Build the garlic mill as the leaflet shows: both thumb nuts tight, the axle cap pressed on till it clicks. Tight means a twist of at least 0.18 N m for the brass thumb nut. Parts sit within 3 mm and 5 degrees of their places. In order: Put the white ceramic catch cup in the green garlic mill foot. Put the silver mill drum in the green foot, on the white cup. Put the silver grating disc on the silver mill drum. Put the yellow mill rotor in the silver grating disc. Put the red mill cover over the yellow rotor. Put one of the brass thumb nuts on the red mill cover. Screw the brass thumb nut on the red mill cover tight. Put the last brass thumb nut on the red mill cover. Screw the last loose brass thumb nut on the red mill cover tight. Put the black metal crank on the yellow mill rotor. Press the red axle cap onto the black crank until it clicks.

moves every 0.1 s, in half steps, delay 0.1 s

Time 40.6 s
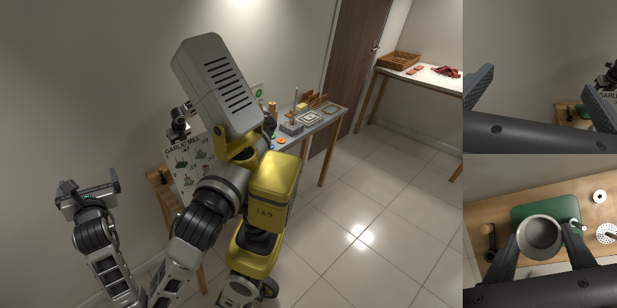C540 R427693502480595524578500563052e503613504 L399618370453507588588508547110e441683304

R508500506 L498500507500502500500
R504498504500502500500 L500500506
R504500504 L500500503
hold
hold
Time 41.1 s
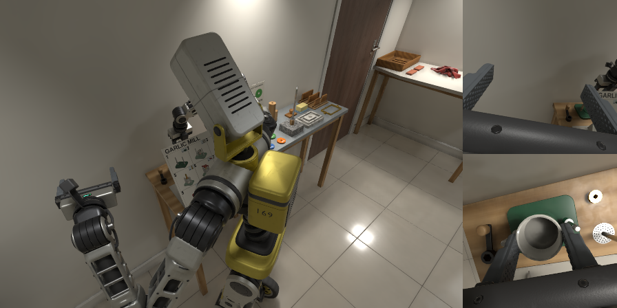C540 R429693503481595524578500562052e505614505 L399618371454507588588508546110e440683305

hold
R499508496
R499518493e496518501
R499530496e493526501
R500540500e489526500
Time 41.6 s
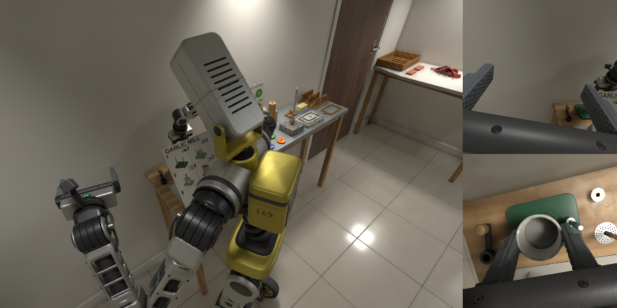C540 R429696502481595524578500562052e504615505 L399618371454507588588508546110e440683305

R500548500
R500550500
R500542500
R500532500
R501518499
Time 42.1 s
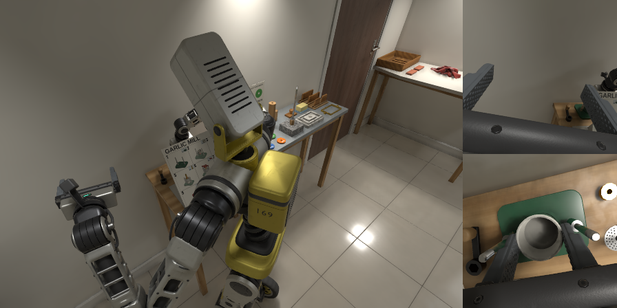C540 R429709502481595524578500562052e501622504 L399618371454507588588508546110e440682305

R500506500
R500500500
hold
R500500500
R500506500
R500516500503500500500
